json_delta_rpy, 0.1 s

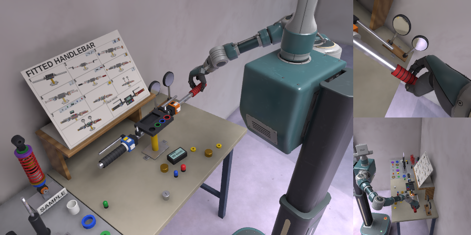R 600 -160 156, 2 -7 -100, 97 26 0, 26, tips 15 25 124, 24 67 125, 6 67 126, -10 42 56, -22 42 51. Base. Camera -306 627 924, 64 -46 -62, -61 -79 -3

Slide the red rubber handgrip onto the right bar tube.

{"arm": {"position": {"x": -0.1, "y": 0.1, "z": -0.5}, "grip": 0.12}}
